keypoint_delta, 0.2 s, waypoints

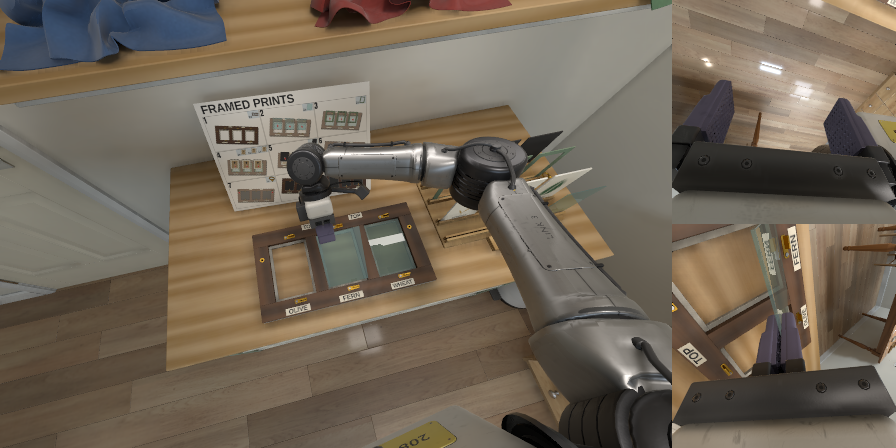R -22 564 220, 19 76 -62, 14 -64 -75, 1. L -377 239 -133, 0 100 0, 94 0 34, 94. Base. Head -20 66. Camera 1521, 0 91 41, 100 0 0

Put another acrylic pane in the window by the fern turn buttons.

R506506500492499496492505503 L500500500 B500500500
